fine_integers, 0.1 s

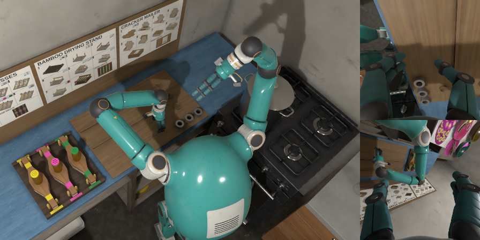R 182 37 636, 0 66 -75, -64 58 51, 126, tips 0 -75 146, 12 74 147, -12 74 147. L 381 98 110, -1 1 -100, 100 5 -1, 59, tips 0 39 146, 12 -38 147, -12 -38 147. Base. Camera -459 524 1600, 46 -31 -83, -37 -92 13
18153,3699,63583,-9254,25659,9750,12610,0,-7491,14558,1151,7368,14672,-1152,7368,14672,38124,9799,11032,-21609,-22617,84,5916,0,3863,14555,1152,-3758,14674,-1152,-3768,14706,0,0,0

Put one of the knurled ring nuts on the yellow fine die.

18156,3695,63583,-9251,25655,9766,12610,0,-7487,14560,1152,7360,14675,-1151,7360,14675,38543,4391,10232,-20952,-23316,-2,5975,0,3893,14558,1151,-3794,14677,-1151,-3803,14710,0,-1,-3
